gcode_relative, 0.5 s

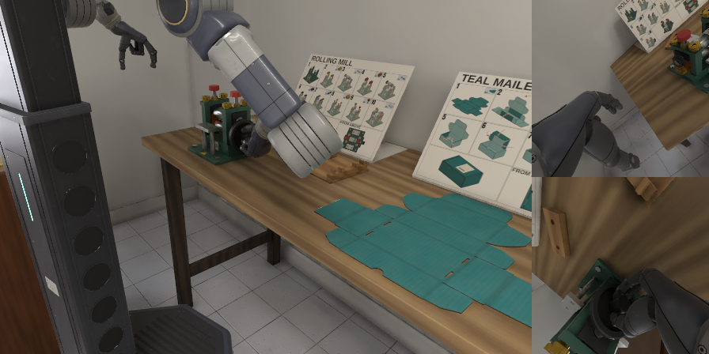R 393 -64 77, 28 96 -4, 16 -9 -98, 19, tips 14 30 124, 24 63 125, 6 63 124, -10 43 56, -22 42 51. L 370 372 245, 0 1 -100, -94 34 0, 84, tips 15 3 124, 24 -96 126, 7 -96 125, -10 -40 66, -22 -40 59. Base. Camera -412 -721 411, 74 54 -41, 59 -81 0

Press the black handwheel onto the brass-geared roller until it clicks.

T1 G91 G1 X1.1 Y4.3 Z-0.4 A0.0 B0.0 C0.0 S3.8
T2 G91 G1 X-0.4 Y-0.2 Z0.2 A0.0 B0.0 C0.0 S83.3
M100 (base) 0.1 0.2 0.1
